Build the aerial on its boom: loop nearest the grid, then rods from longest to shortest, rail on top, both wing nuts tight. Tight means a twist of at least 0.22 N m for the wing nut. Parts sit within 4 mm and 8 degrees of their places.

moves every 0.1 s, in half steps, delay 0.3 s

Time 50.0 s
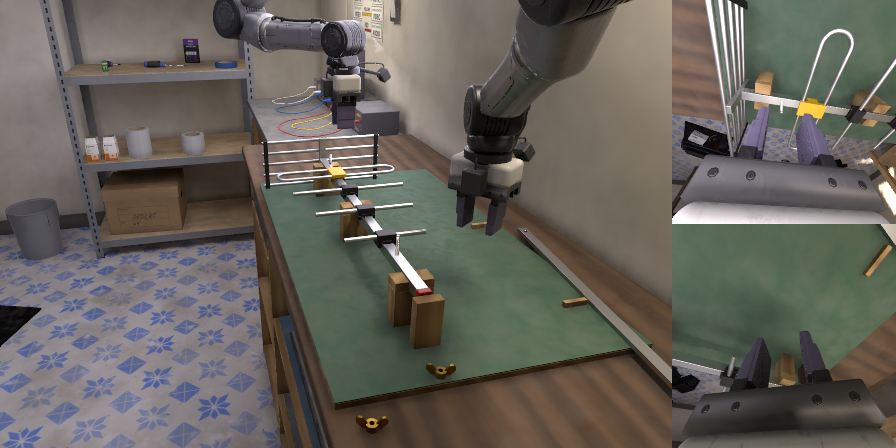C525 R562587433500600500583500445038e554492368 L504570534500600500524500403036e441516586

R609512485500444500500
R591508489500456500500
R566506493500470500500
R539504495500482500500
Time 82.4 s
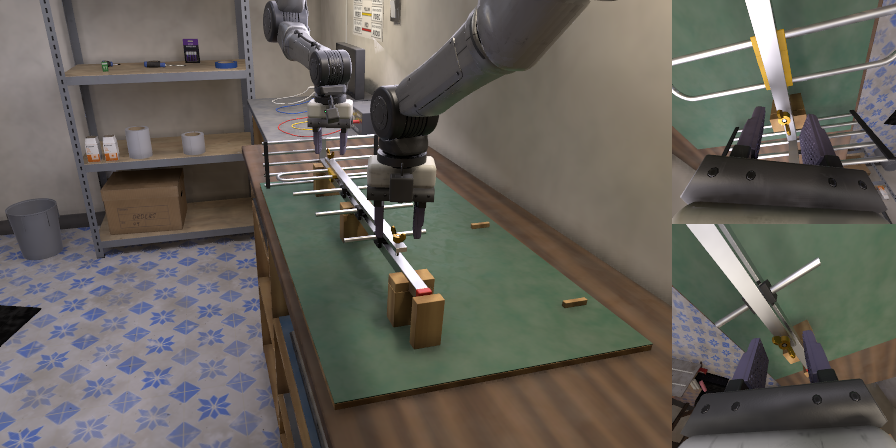C525 R522585425500600500599500513045e549490365 L496585532500600500400500492045e463519604

R500500500500376500500 L500500500500376498500
R500500500500376500500 L500500500500376500500
R498500500500376500500e538506520 L500500500500376500500
R502500500500376500500 L500500498500376500500
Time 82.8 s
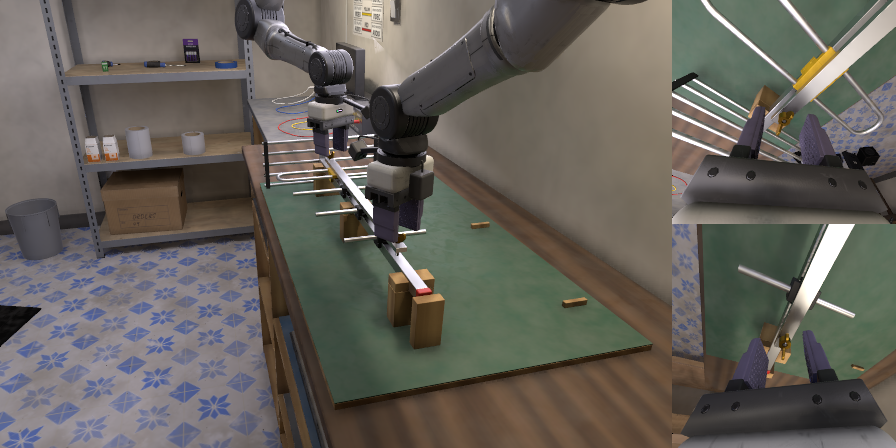C525 R522585425500600500552500585045e556491368 L497585532500600500445500417045e448517594

R502500500500376500500 L500500500500376500500
R500500500498376500500 L498500500500376500500e441474401
R500500500498376500500e535506523 L500500500502378498500
R502500502500380500500e522504515 L502500500502382498500
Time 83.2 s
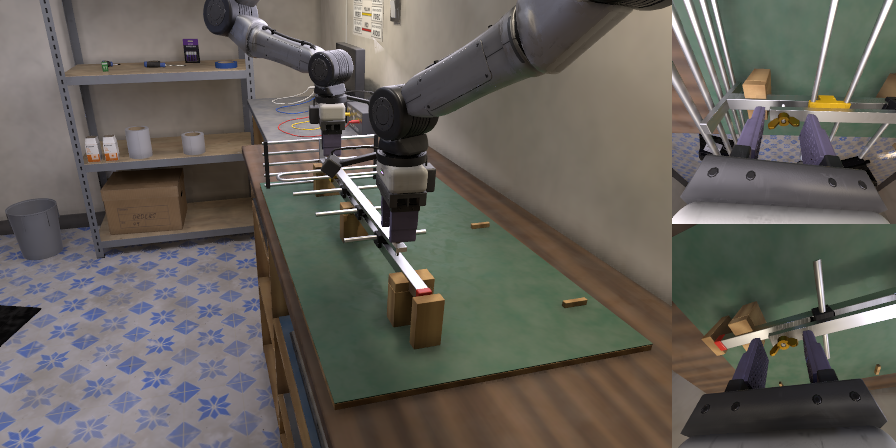C525 R522585425500600500466500594045e563492372 L497585532500600499531500405045e433513577

R498500498500382502500e506500503 L500500498500382500500
R498500500500382502500e509500505 L498498498500382500500
R500500500500380500500 L500498500500380500500
R502500502500382500500 L500500500500382498500
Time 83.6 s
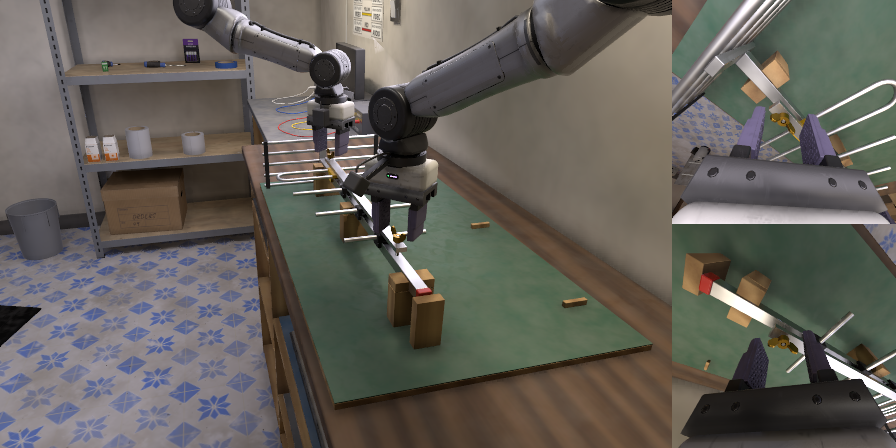C525 R522585425500600500406500534045e568493375 L496585532500600500593500462045e424507553

R502500500500416500500 L502500500502418498500e512474405
R500498500500464500500 L500500500502466500500
hold
hold
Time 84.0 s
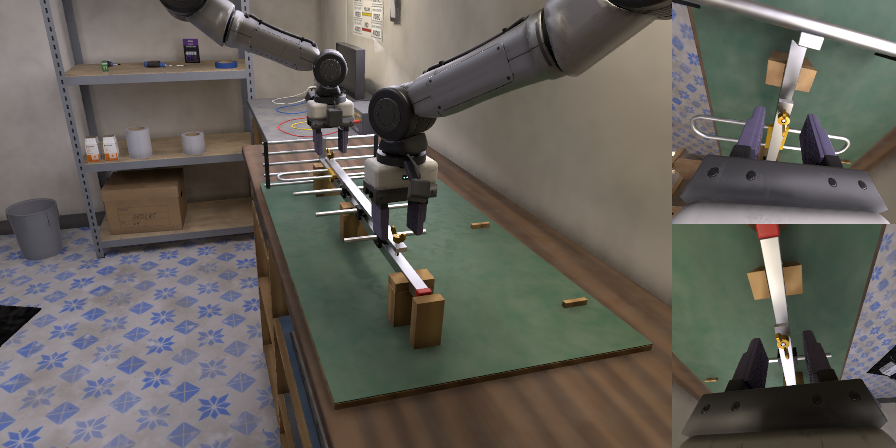C525 R522585425500600500409500459045e575494381 L496585532500600500592500538045e424500527

hold
R500500500500500500500
R500500500500500500460 L500500500500500500460
R500500500500500500460 L500500500500500500460
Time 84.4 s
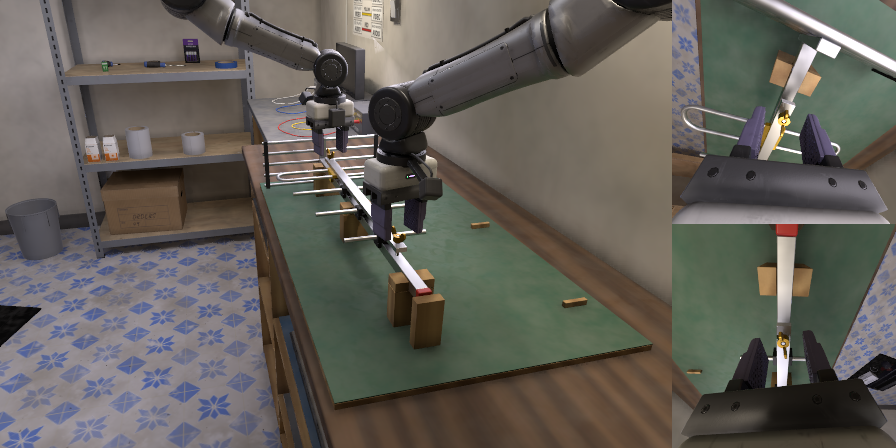C525 R522585425500600500410500456045e575494381 L496585532500600500592500540045e424500527

R500500500500500500460 L500500500500500500460
hold
hold
R500500500500500500463 L500500498500500500464
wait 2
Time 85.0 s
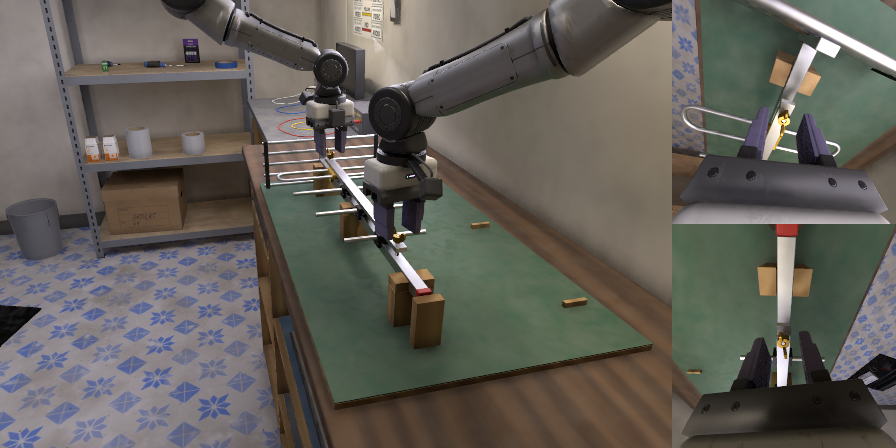C525 R522585425500600500410500456028e575494381 L496585532500600500591500540027e424500527

hold
hold
R498500500500518500500 L502500500500518500500
R498500500500564500500 L502500500500564500500
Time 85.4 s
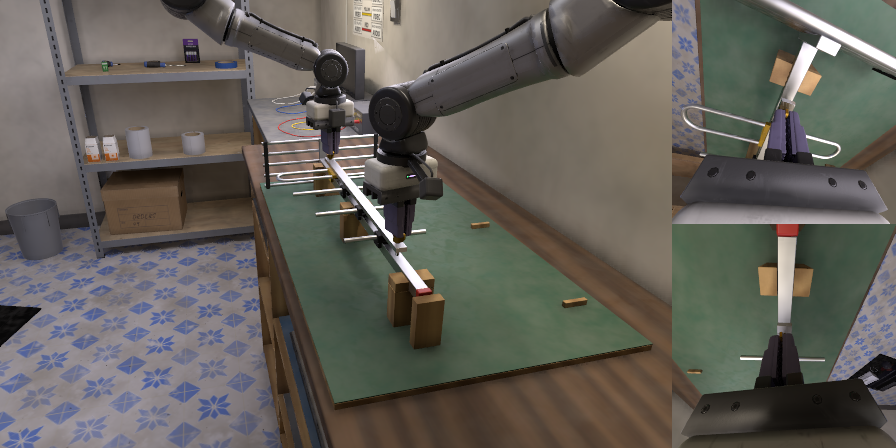C525 R522585425500600500410500456003e575494381 L496585532500600500591500540003e424500527

R498500500500606500500 L502500500500604500500e490534624
R498500500500624502500 L502500500500624500500
R498500500500624502500 L502500500500626500500
R498500500500624500500 L502500500498626500500e531536638
